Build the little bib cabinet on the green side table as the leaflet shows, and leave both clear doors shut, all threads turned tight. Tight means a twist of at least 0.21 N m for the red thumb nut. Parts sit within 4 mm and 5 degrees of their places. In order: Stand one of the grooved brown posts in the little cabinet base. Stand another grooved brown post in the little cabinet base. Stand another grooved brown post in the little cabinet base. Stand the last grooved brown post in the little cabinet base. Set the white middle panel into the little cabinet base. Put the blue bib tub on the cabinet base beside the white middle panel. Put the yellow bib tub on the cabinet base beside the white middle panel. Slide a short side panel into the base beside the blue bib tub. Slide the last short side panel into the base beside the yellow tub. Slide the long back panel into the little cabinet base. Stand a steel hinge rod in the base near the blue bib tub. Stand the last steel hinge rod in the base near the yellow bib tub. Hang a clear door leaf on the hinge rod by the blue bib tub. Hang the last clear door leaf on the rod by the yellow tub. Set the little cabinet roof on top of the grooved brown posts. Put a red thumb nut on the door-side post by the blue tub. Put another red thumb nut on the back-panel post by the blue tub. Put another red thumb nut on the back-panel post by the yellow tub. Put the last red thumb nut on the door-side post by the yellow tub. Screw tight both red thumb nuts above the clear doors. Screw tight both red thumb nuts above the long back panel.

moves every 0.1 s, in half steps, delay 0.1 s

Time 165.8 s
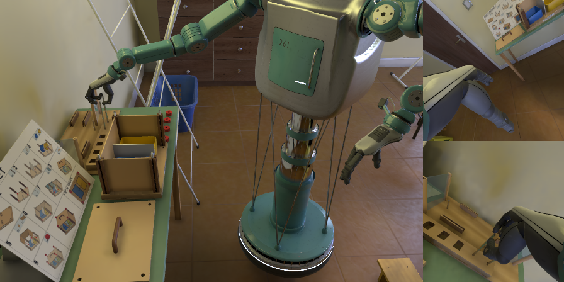C535 R386679568491598482401490495008t518531607i518563607m506544574e482621601 L603655439500600500588500547096t515512623i521394624m504394625e680561457

Rt500505500i500495501
hold
Ri500495500
Ri501494500
Rt500501500i501494500
Rt500501500i501494500
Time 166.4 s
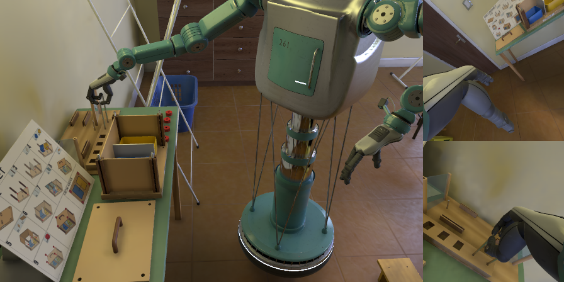C535 R386679568491598482401490495000t518536607i519556609m506544574e482621601 L603655439500600500588500547096t515512623i521394624m504394625e680561457

Rt500502500i500495499
Rt500500499i500498498m500500499
Rt500501498i500498498m500500497
hold
Rt501504498i501496498m500500497
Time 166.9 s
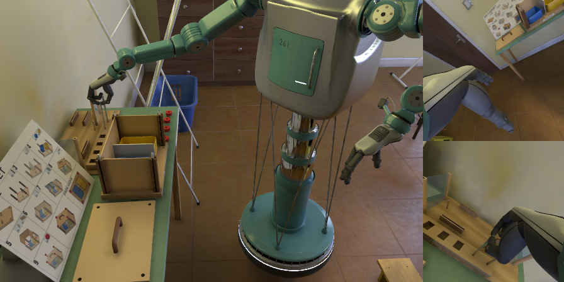C535 R386679568491598482401490495000t517535606i519553608m506544573e482621601 L603655439500600500588500547096t515512623i521394624m504394625e680561457

Rm500500497
Rm500500497
Rt500503499i500497499m500500497
Rm500500497
R500494500
R500482500
